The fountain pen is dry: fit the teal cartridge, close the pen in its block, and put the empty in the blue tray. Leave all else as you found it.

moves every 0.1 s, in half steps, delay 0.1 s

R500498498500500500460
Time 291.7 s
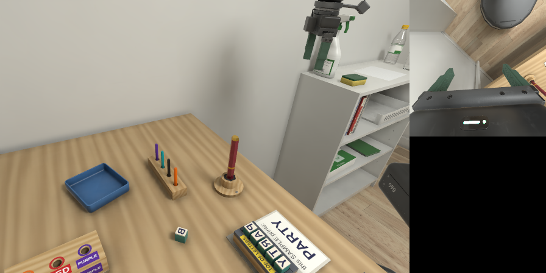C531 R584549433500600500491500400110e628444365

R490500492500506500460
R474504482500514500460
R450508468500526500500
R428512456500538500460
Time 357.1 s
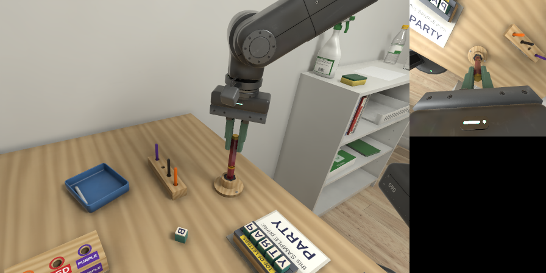C531 R522580361500600500408500539015e588459344

R502504500500610500500
R502504500500602500500
R504504500500566500500
R504504500500526500500
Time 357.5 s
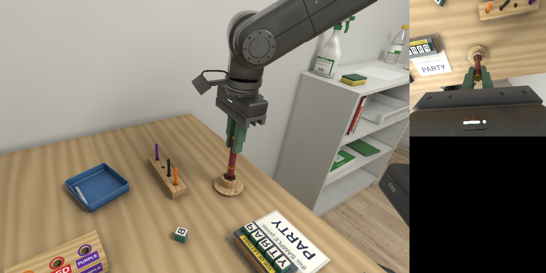C531 R522580361500600500461500592015e588459344

hold
hold
R502498500
hold
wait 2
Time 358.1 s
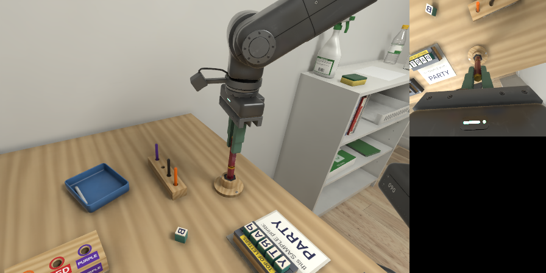C531 R522580361500600500472500596015e588459344

R502498500500500500510
R502498500500500500508
hold
hold
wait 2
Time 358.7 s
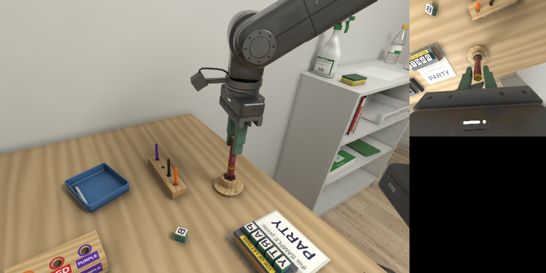C531 R522580361500600500472500596023e588458344

R502500500500484500500
R502502500500442500500
R502504500500408500500
R502502500500394500500
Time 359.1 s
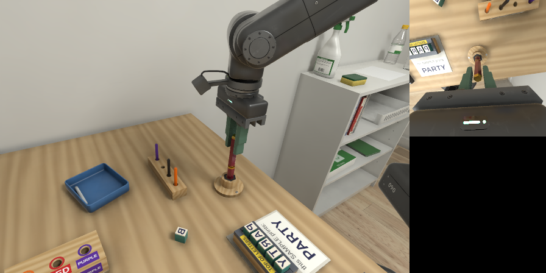C531 R522580361500600500447500585023e588459344

R502500500500390500500
R502498500500390500500
R502498500500390500500
R502498500500390500500
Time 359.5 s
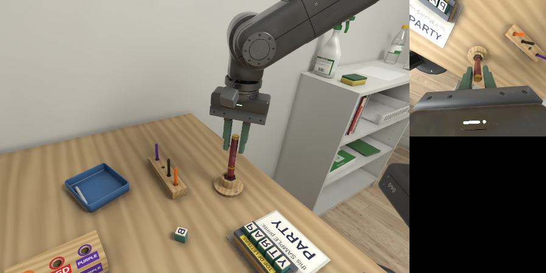C531 R522580361500600500402500520023e588459344

R502498500500390500500
R502498500500392500500
R502498500500392500500
R502498500500390500500
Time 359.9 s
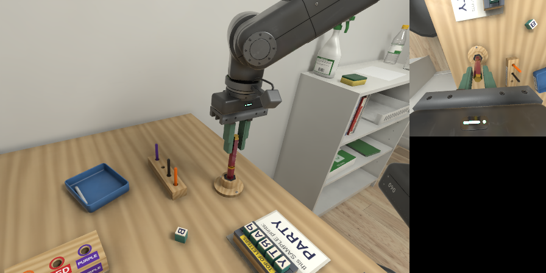C531 R522580361500600500417500444023e588459344

R502500500500390500500
R502500500500392500500
R502498500500392500500
R502498500500390500500
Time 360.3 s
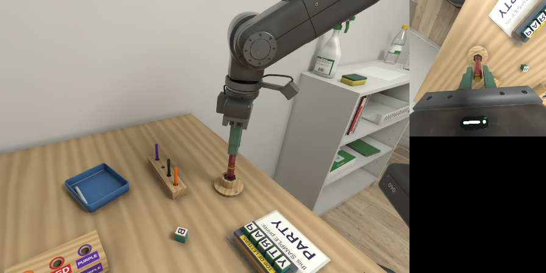C531 R522580361500600500483500401023e588459344

R502498500500390500500
R502498500500390500500
R502498500500390500500
R502498500500392500500
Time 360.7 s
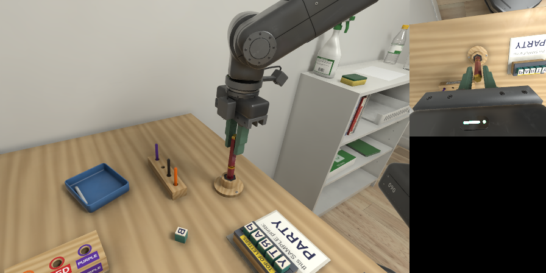C531 R522580361500600500560500420023e588459344

R502500500500392500500
R500500498500390500500
R500498498500390500500
R502498500500390500500
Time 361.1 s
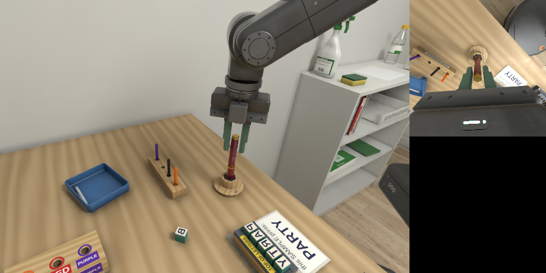C531 R522580361500600500597500478023e588459344

R502498500500390502500
R502498500500392502500
R502498500500408500500
R502498500500448500500
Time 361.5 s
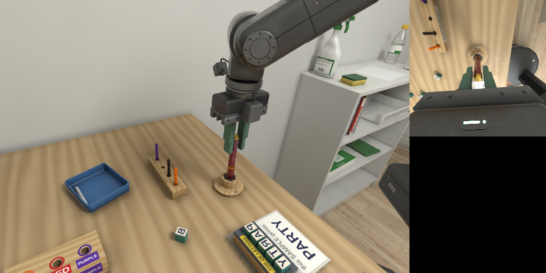C531 R522580361500600500584500555023e588459344

hold
hold
R502500500500500500494
hold
hold
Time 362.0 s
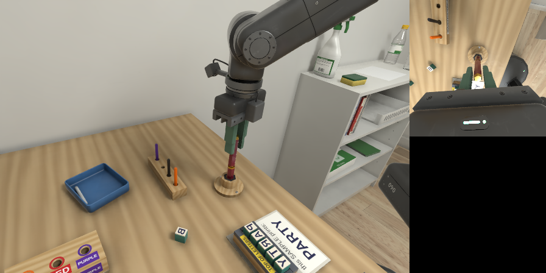C531 R522580361500600500569500572023e588459344

R502498500500502500494
R502498500500502500494
R502498500500500500500
R502498500500502500500
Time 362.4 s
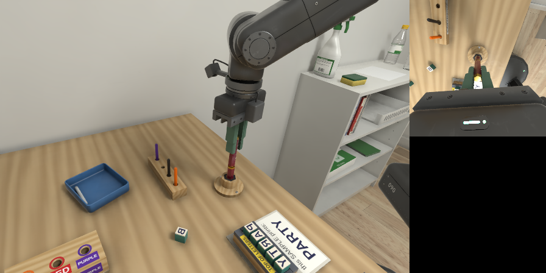C531 R522580361500600500569500572015e588459344

R502498500500536500495
R502498500500578500500
R502498500500602500500
R502498500500608500500
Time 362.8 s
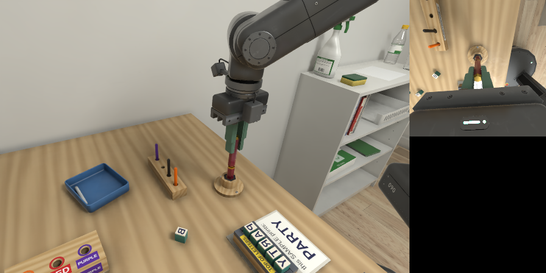C531 R522580361500600500586500551015e588459344

R502498500500610500500
R502498500500610500500
R502498500500610500500
R502498500500610498500
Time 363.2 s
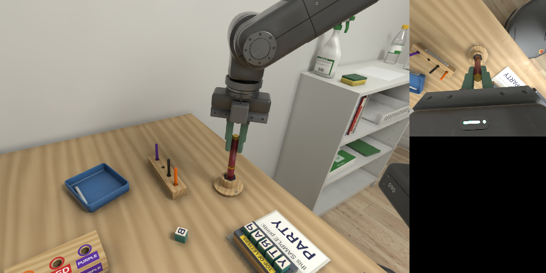C531 R522580361500600500596500473015e588459344

R502498500500610498500
R504498500500610500500
R504498500500610500500
R502498500500608500500
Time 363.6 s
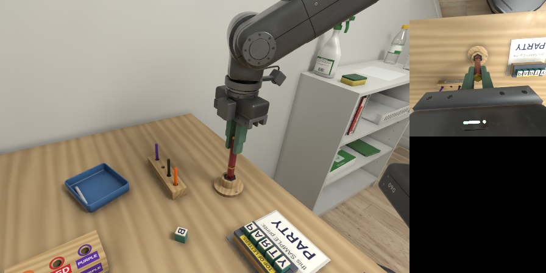C531 R522580361500600500547500412015e588459344

R502498500500608498500
R504498500500610500500
R504498500500610500500
R504498500498610500500
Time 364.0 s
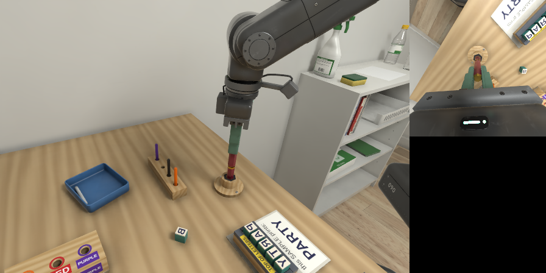C531 R522580361500600500469500405015e588459344

R502498500498610500500
R502498498500610500500
R502498498500610500500
R502498498498610500500
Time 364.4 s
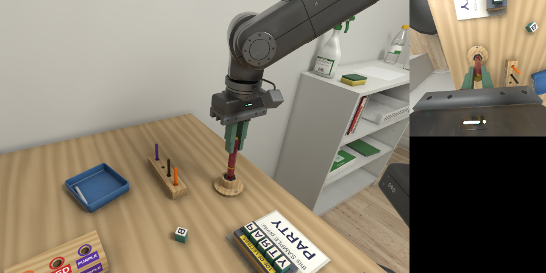C531 R522580361500600500410500457015e588459344

R502498500498608500500
R502498498500608500500
R502498498500610500500
R502498498500610500500
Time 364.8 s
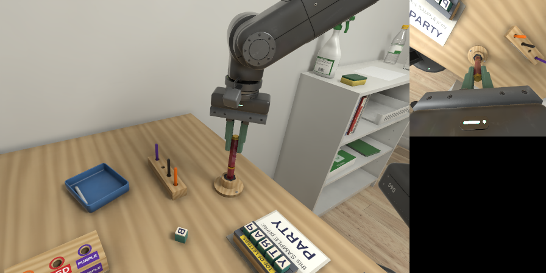C531 R522580361500600500406500535015e588459344

R502498500500610500500
R502498500500606500500
R502498500500574500500
hold
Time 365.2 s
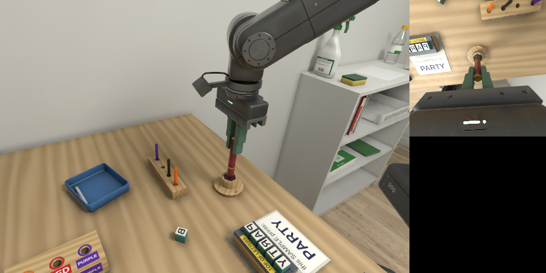C531 R522581361500600500460500591015e588459344

R502498500500506500500
hold
R502498500500500500510
R502498500500500500508
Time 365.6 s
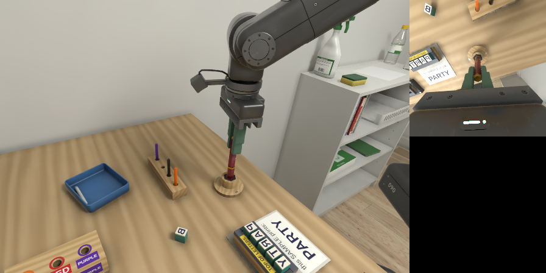C531 R522581361500600500473500596015e588459344

hold
hold
hold
hold
R502498500500496500500
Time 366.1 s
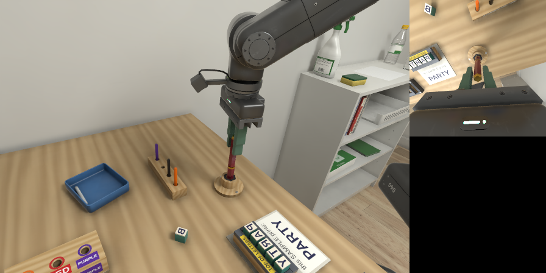C531 R523580361500600500473500596023e588459344

R502498500500466500500
R500498500500426502500
R500500500500402502500
R502500500500398500500
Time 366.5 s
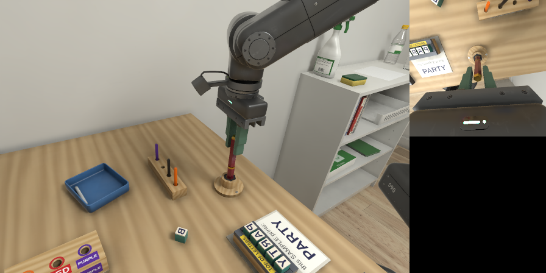C531 R522580361500600500448500586023e588459344

R504498500500398500500
R502498500500396500500
R502498500500396500500
R502500500500396500500
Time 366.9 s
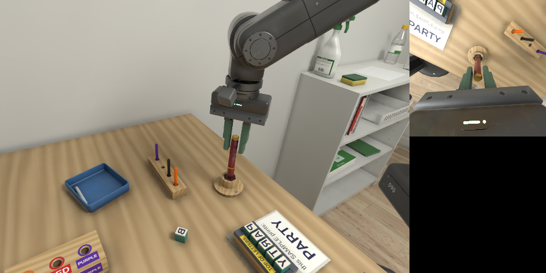C531 R522580361500600500404500527023e588459344

R502498500500396500500
R502498500500398500500
R502498500500398500500
R502500500500396500500
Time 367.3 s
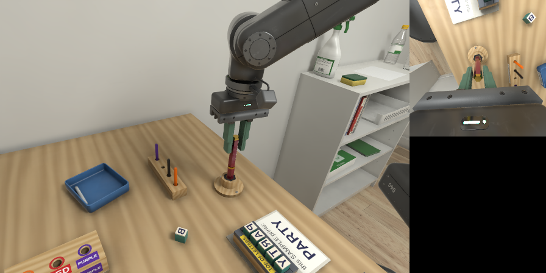C531 R522580361500600500412500453023e588459344

R502500500500396500500
R502498500500396500500
R502498500500398500500
R502498500500398500500
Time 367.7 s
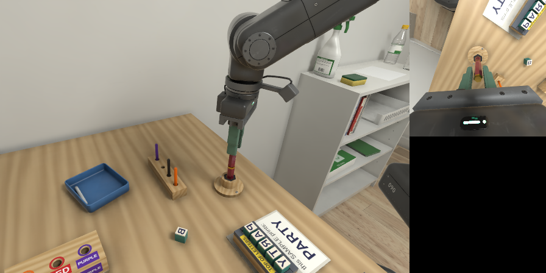C531 R523581361500600500469500405023e588459344

R500498500500396500500
R500498500500396500500
R502500500500396500500
R502500498500396500500
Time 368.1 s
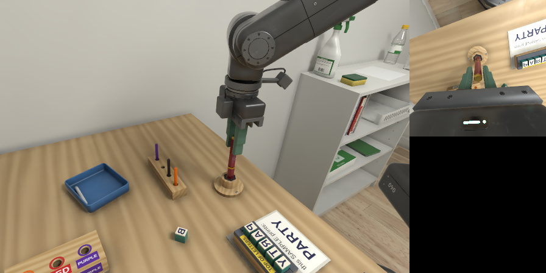C531 R522580361500600500543500410023e588459344

R502498498500398502500
R502498500500400502500
R502498502500430500500
hold
